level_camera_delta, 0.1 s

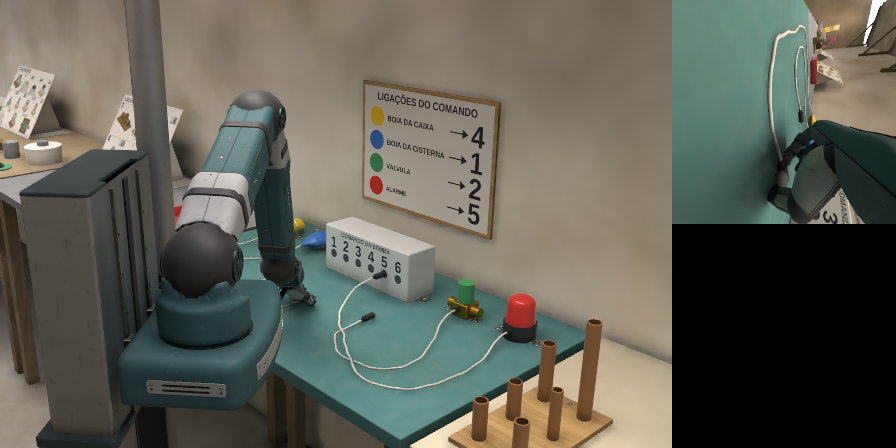R -64 755 1658, 58 72 39, -51 -5 86, 2, tips 18 34 106, 19 58 108, 7 44 66. Base. Camera 757, 0 32 95, 100 0 0

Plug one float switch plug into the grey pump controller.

R500500500500500500498t501507497i501490494m500500498 B500500500
